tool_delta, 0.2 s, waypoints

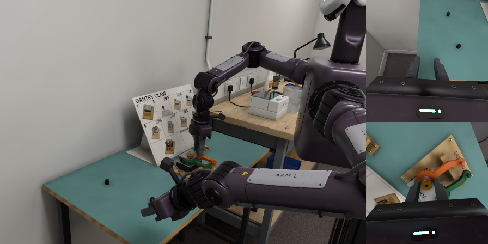R 97 519 1088, 0 100 0, 35 0 -94, 32. L -54 489 650, -59 64 48, 63 0 78, 32. Base. Camera 604, 2 35 94, 100 -6 0

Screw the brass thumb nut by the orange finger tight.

R500500500500500483481 L500500500 B500500500
